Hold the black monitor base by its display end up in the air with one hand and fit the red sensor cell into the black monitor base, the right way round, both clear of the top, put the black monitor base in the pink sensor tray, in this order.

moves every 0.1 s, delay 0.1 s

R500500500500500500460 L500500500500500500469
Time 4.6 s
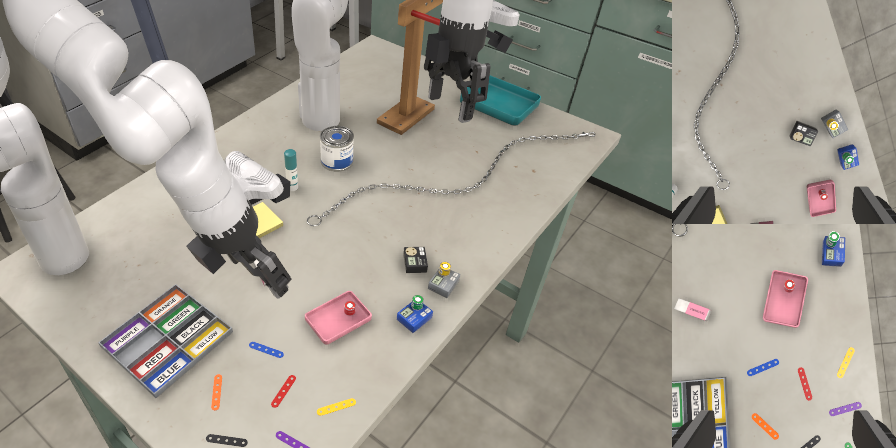C545 R473665390522596517571496429085e395555414 L547653472494599484543488411085e514549548

R502503502500501500460 L499505498500497500500
R505507504501501499460 L498512494501492501500
R509512508502502498500 L496520490501488502500
R512516510502503497460 L495525487501484501500
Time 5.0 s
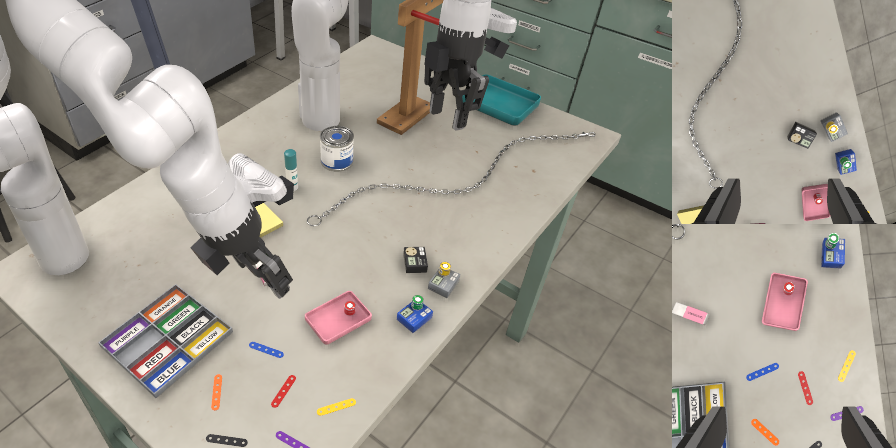C545 R476668391524595518569496428054e396556413 L547658469494599485553490416055e516550545

R514519513502503497500 L493527486501482501500
R515521513503504497500 L494528486501482502500
R516521515503504497500 L495528486500482502500
R515522514503504497500 L494528485500482501500
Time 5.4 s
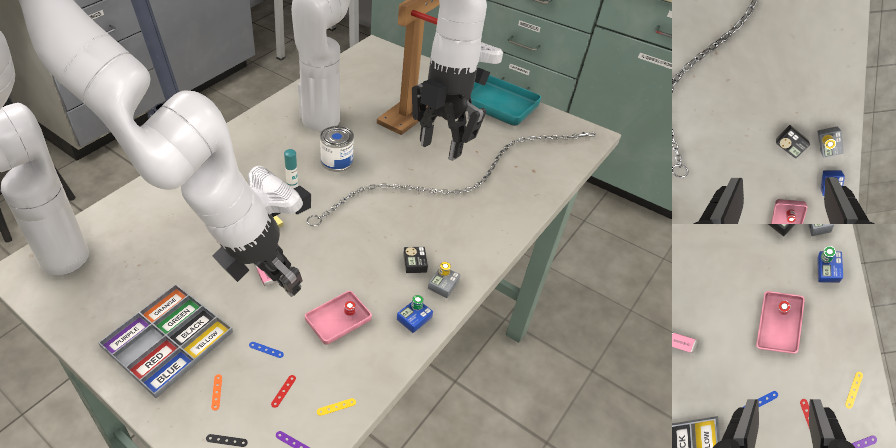C545 R482677397529594520565497424034e400559410 L544671463496599485575494434055e520553537

R516521515503504496500 L494527485500482501500
R515523514503504497500 L494528486501482501500
R516522514503504497500 L494528486501482501500
R515523513503504496500 L493528486500482501500
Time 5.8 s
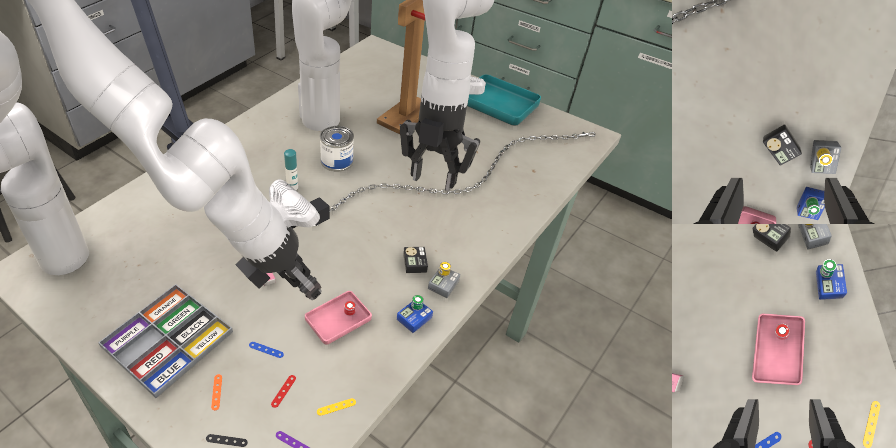C545 R490689404535591523559498419034e406563405 L541685455498599486592497461054e521557526

R514523513503504496500 L494528486500482501500
R513524511503504497500 L494528485500482501500
R512523511503504497500 L495528485500482501500
R510520509503504497500 L494527486500482501500
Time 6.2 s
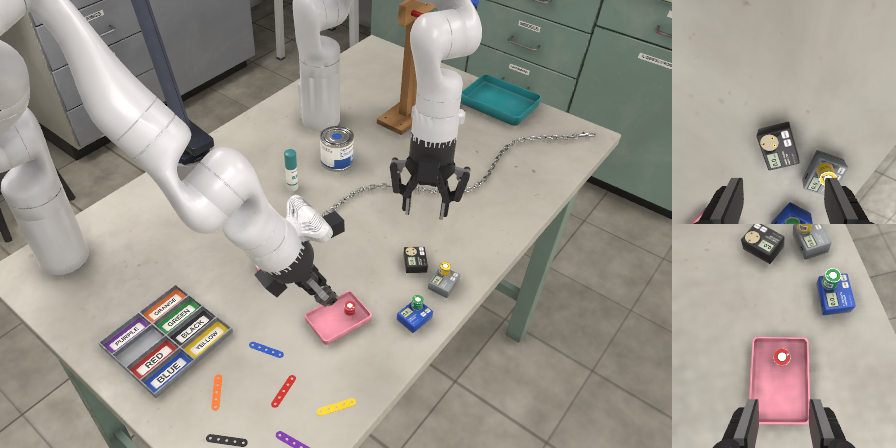C545 R496698409540588525555499416034e412569399 L539696450499599486599499485054e521562514

R508515507 L495523488500485501500
R506511504501502498500 L496517491499489501500
R503506503 L499510494499493500500
hold
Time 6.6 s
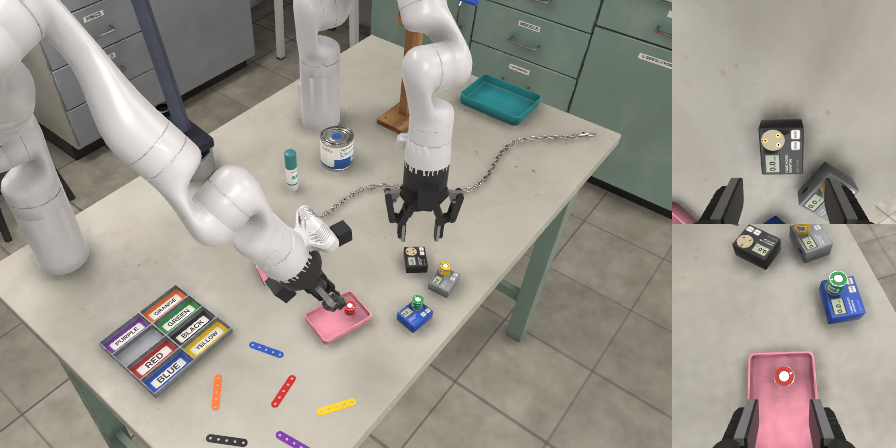C545 R498703411543587526552500415034e414573395 L537704446500599486600500503055e520566506

hold
R500500500
hold
R503506502 L499506499
R508515504501499500500 L499517498
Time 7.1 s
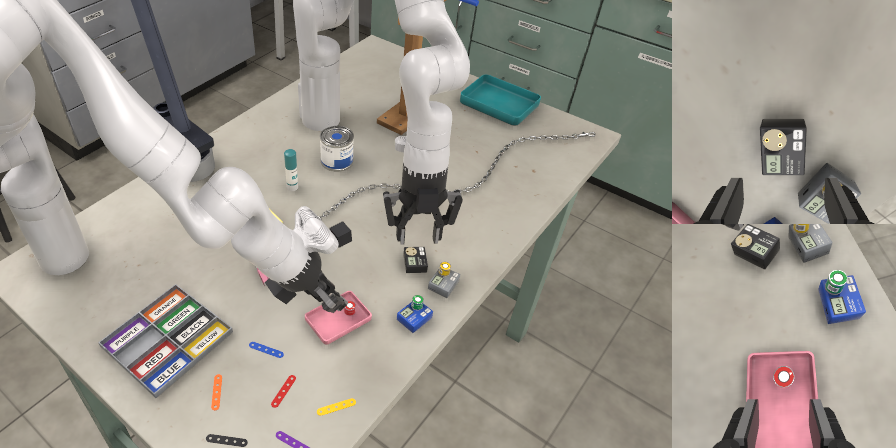C545 R498703411543587526552499415034e415574395 L537704445500599486600500503054e520567506

R510521507 L499524498
R510520506 L500523497
R509517506 L500519497
R507514504 L500517498
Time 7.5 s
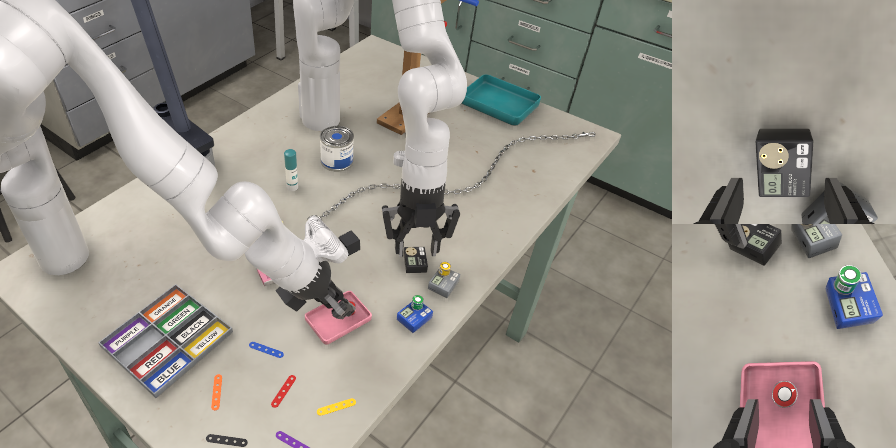C545 R503712414542586527553500415034e422581391 L536714444500599486600500503054e522572499

R504509503 L500510499
R502504501
L500500500
R500499500500500500466 L500500500500500500460
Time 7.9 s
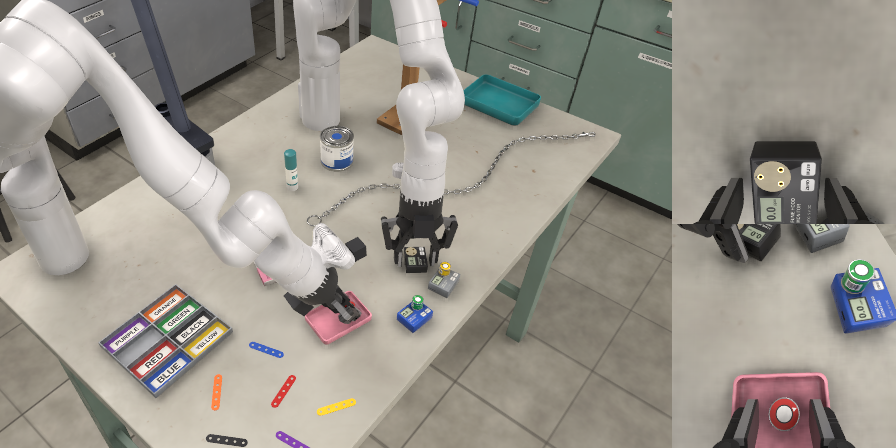C545 R504715415543586527553500415034e423583391 L536718444500599486600500503055e523574498

R500499500 L500500500500500500460
L500500500500500500460
L500500500500500500460
L500500500500500500490
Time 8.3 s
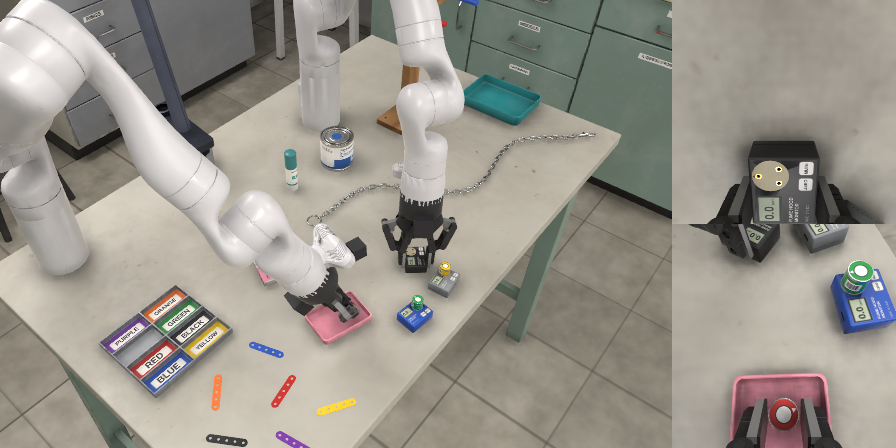C545 R504715415542586527553500415019e423583391 L536718444500599486600500503039e523574498

L500500500500500500490
L500500500500500500490
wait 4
L500493500501497500500
L500487501501493500500
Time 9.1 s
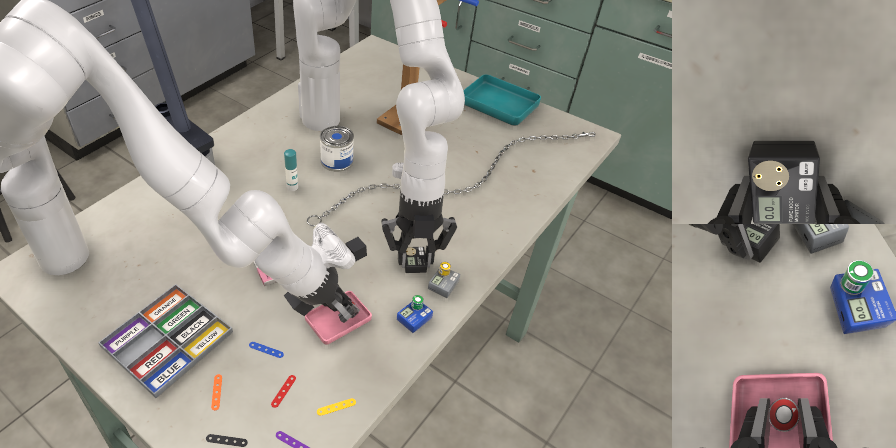C545 R504715415543586527553500415018e423583391 L536717444500599487600500505039e522573498

L500488501501488501500
L499496504502484502500
L498498503501483501500
L498498503502482500500
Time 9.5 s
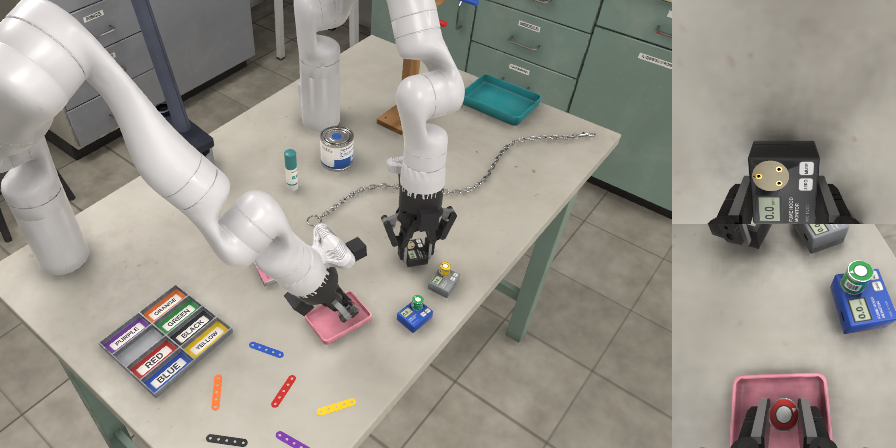C545 R504715415543586527553500415018e423583391 L536714445501599488596502527039e518571498

L498499504502482500500
L499499503501482501500
L499500503501482501500
L499500504502482500500
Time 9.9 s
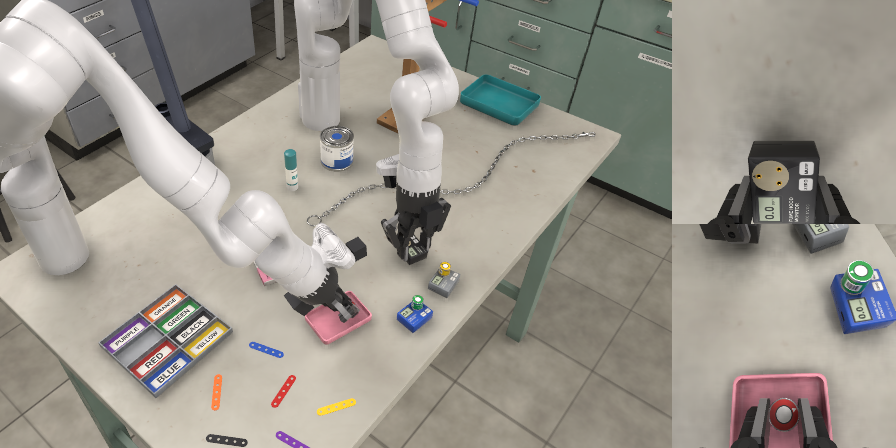C545 R504715415543586527553500415018e423583391 L536713447503600491585502553039e512571497

L499500504502483500500
L499500503501483500500
L499501503501482500500
L498500504501482500500
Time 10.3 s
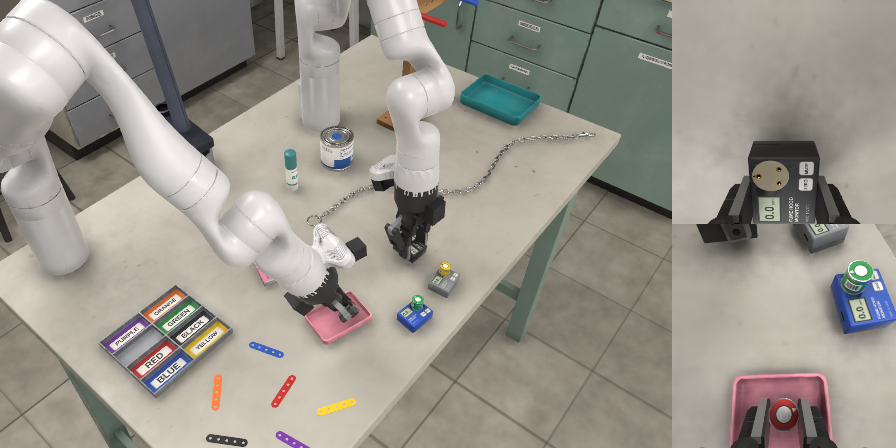C545 R504715415543586527553500415018e423583391 L535713448505600494567501575039e506572494

L499500504501482500500
L499500503501482500500
L499500504502482499500
L499500504501482499500
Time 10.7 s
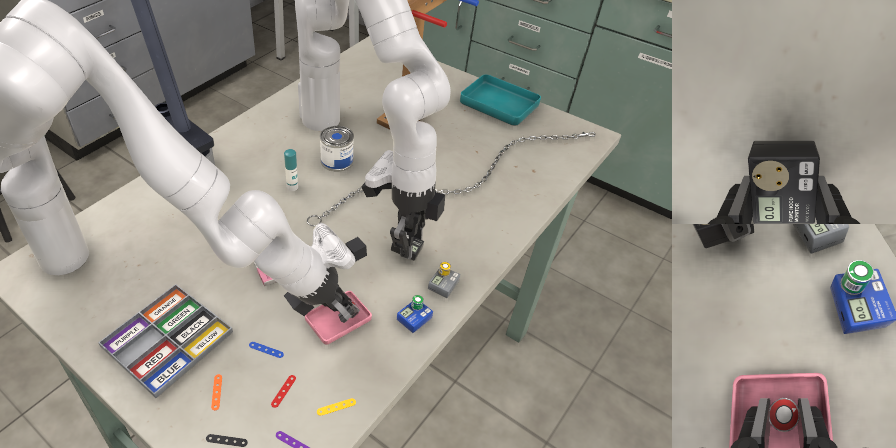C545 R504715415543586527553500415018e423583391 L534713450506600498540500592039e501572492

L498500503501483499500
L498500503501482499500
L499499503501482499500
L499500504501482499500
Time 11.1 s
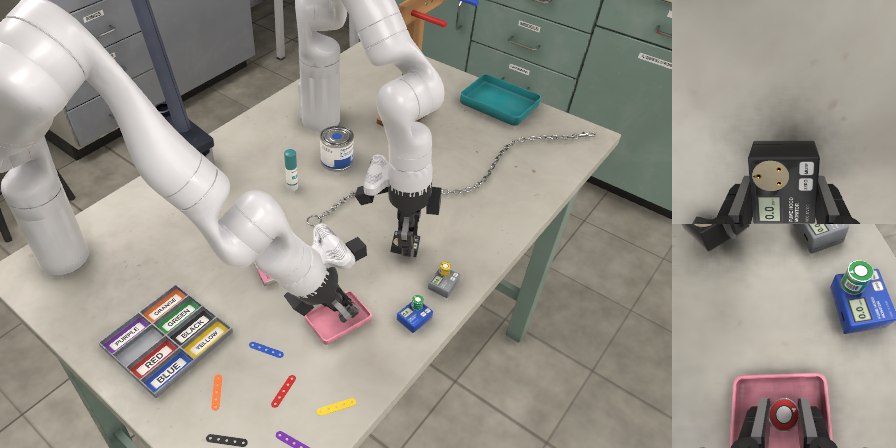C545 R504715415543586527553500415018e423583391 L534713451508600501516498599039e495573490

L499501504500483499500
L499500503500483498500
L499500503500482498500
L498500504501482499500
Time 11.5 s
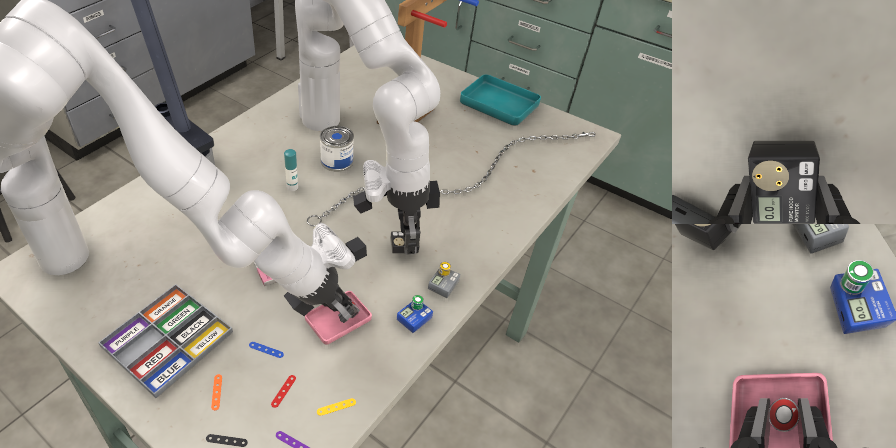C545 R504715415543586527553500415018e423583391 L533713453510599503488498599039e490575489

L499501504501482499500
L499501503500482498500e484507494
L498502504500482498500
L498502503500483498500
